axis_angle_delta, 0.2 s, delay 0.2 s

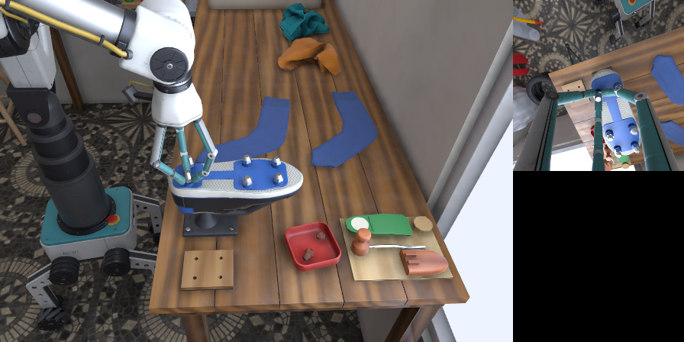R 373 -455 171, 0 0 -100, 85 53 0, 11, tips 0 -12 198, 10 6 198, -11 6 199. Base. Camera 384 -1011 710, 16 70 -70, 98 -21 1

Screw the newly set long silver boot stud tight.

position: 0.0 0.1 0.5; rotation: 0.00 0.00 1.00 23.2; gripper: 1.5; thumb: 0.0 -0.1 0.0; index: 0.2 0.1 0.0; middle: -0.2 0.1 0.1
